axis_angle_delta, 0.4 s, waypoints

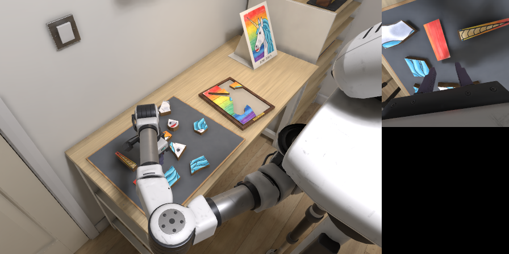R 652 145 66, 0 0 -100, 100 1 0, 47. Base. Camera 188 458 842, 45 -49 -74, -74 -67 0

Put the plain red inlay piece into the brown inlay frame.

position: -0.6 6.8 -1.5; rotation: 0.14 -0.04 0.99 4.5
base: 0.0 0.0 0.0
